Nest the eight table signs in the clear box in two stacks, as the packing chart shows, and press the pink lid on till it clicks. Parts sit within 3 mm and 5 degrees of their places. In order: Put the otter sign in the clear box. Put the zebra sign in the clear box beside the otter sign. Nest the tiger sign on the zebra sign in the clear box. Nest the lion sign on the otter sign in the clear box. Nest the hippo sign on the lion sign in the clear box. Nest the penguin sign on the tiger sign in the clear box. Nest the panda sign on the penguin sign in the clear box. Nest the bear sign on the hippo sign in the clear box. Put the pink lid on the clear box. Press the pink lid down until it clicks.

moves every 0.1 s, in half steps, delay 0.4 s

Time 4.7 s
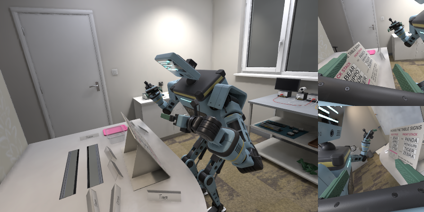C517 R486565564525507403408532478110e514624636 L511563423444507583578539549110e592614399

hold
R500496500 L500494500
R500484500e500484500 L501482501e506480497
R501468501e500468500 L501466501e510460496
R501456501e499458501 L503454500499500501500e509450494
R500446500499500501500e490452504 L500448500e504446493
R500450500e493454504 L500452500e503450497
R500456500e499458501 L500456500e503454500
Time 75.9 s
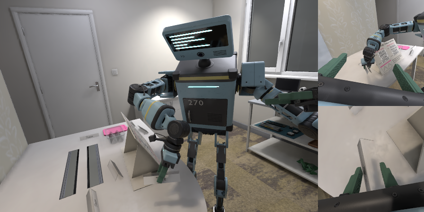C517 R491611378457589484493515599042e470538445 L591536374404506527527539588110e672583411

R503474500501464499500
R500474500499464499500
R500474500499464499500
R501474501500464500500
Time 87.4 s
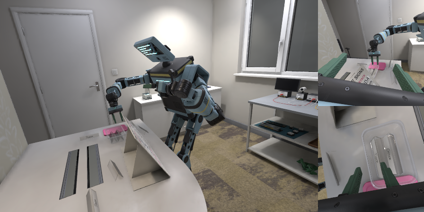C517 R410613544523590463409506459045e401547636 L487536469428506569565539565110e576583464

R521518602496500510500
R521520602496500510500
R521518602496500510500
R517516589494500508500
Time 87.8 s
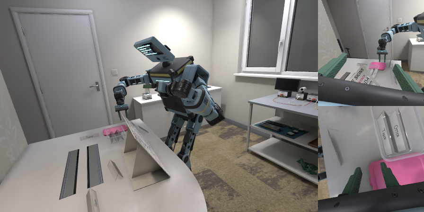C517 R414617566515590459409497459045e406547660 L487536469428506569565539565110e576583464

R514514570497500506500
R509508544499500504500
R504504518
hold
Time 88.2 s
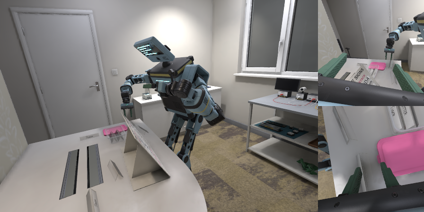C517 R419621589508589456409488460045e418546683 L487536469428506569565539565110e576583464

hold
hold
hold
R503522492500500500506
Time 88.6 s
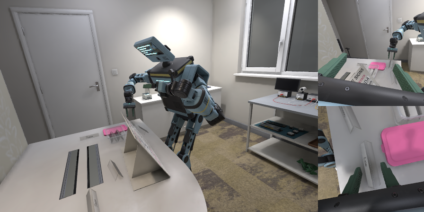C517 R421623597505589454410485460045e426544693 L487536469428506569565539565110e576583464

R505546485
R506566480
R507572479e464524454
R507558485
R503534492500500500500
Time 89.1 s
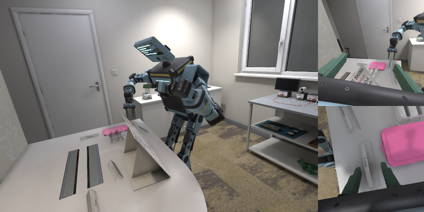C517 R421625596505589454410485460051e425545691 L487536469428506569565539565110e576583464

R504518499
R501506499
hold
hold
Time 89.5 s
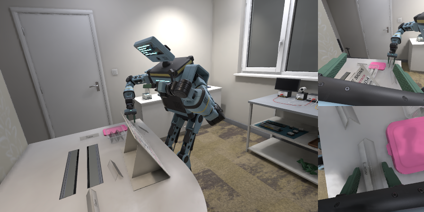C517 R422639592506589454410485459051e418549683 L487536469428507569565539565110e576583464

R501506499500500500497
hold
hold
R499506499499500501497
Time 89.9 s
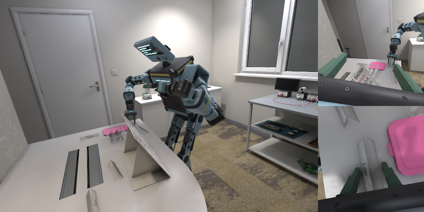C517 R423640592506589455410486459051e418550682 L487536469428506569565539565110e576583464

hold
R497504497499502501497
hold
R494504497500500503497
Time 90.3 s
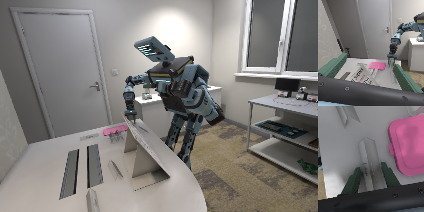C517 R423640592507589455410486459048e418550682 L487536469428506569565539565110e576583464

hold
hold
hold
hold
